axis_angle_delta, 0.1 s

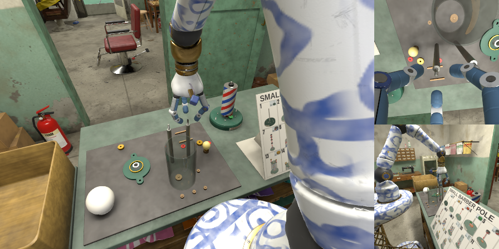R 475 -90 218, 0 0 -100, 82 58 -1, 42, tips 0 -29 147, 25 15 147, -25 15 146. Base. Camera 101 181 589, 61 -44 -66, -59 -80 -1

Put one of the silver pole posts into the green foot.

position: 0.2 -0.1 -2.0; rotation: 0.23 0.24 -0.94 0.1; gripper: 3.3; thumb: 0.0 0.6 0.0; index: -0.4 -0.3 0.0; middle: 0.4 -0.2 0.0
base: 0.0 0.0 0.0
